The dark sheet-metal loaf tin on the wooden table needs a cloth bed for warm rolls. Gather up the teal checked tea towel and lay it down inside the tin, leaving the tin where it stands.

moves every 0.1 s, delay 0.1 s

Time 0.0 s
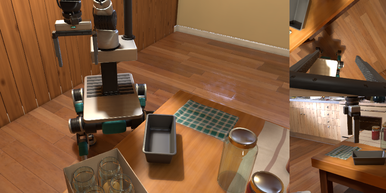C533 R435620495500600500401500483128e442535582

hold
R504501500
R510502501
R523505502500501500500
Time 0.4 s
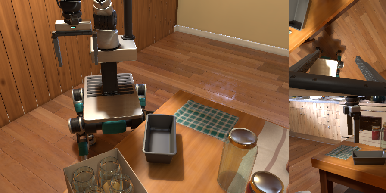C533 R436620495500600500401500483128e442535582

R535508503
R549511504500504500500
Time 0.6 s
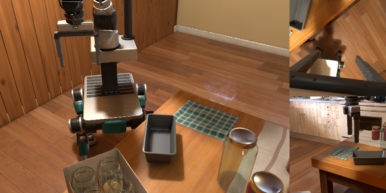C533 R438620495500600500401500483128e443535582

R560514504500506500500
R567515505500509500500
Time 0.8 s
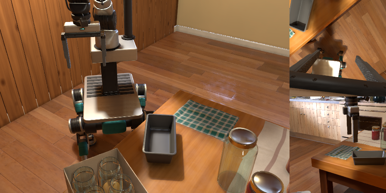C533 R445622496500600500401500484128e445535582

R570516506500511500500
R571516506500512500500
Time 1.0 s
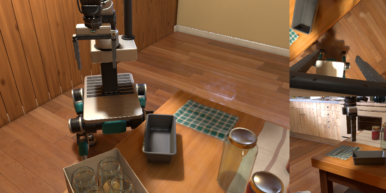C533 R459625497500600500400500491128e450535582

R572516506500512500500
R572516506500512499500
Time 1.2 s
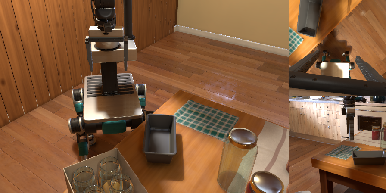C533 R468627498500600500400499496128e452536582

R572516505500512499500
R571516506500512499500
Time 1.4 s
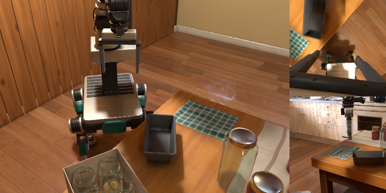C533 R480630499499600500400499503128e457537580

R571516505500512500500
R571516506500512500500
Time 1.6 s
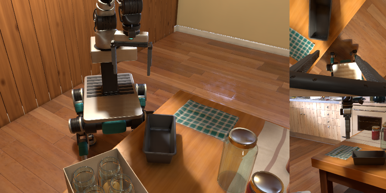C533 R492632499500600500401500510128e462539579

R571515505500512500500
R571516506500512499500
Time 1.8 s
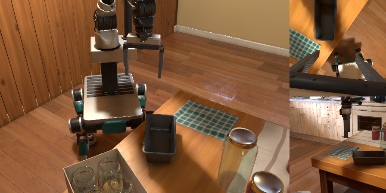C533 R506636501499600500402499519128e470543576

R571517506499512499500
R571519506499512499500
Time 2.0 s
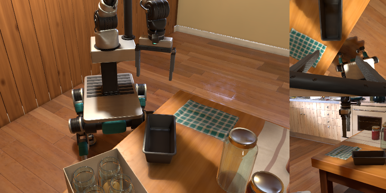C533 R515638501499600501403499524128e473545575

R570522505499512500500
R568527505500512500500
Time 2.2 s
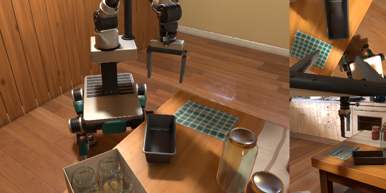C533 R530641503500600500405500533128e483551572

R565533505500512499500
R561540505500512499500
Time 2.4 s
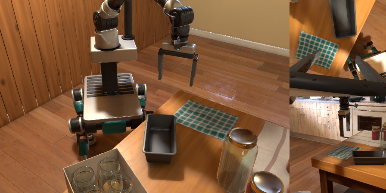C533 R541646504499600500408499539128e490558570

R557546504499512499500
R551552504499511499500
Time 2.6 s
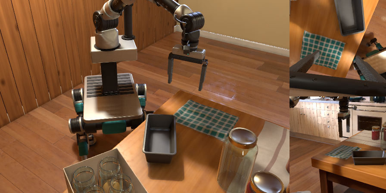C533 R549651504499600501410499544128e493562569

R545557503499509499500
R537560502500507499500
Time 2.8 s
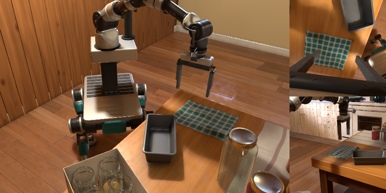C533 R558659505499600500413499550128e500570568

R531563502
R523560502
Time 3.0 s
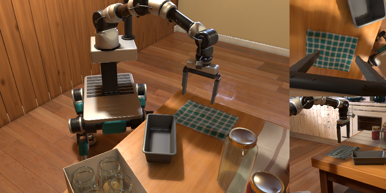C533 R565668505500600500416500554128e505579567

R517553502
R511541501
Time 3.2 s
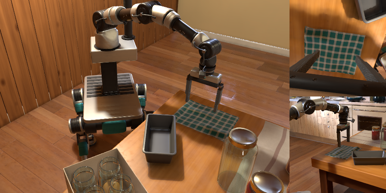C533 R569679506500600501417499555128e508588566

R507530500499500500500
R504519500
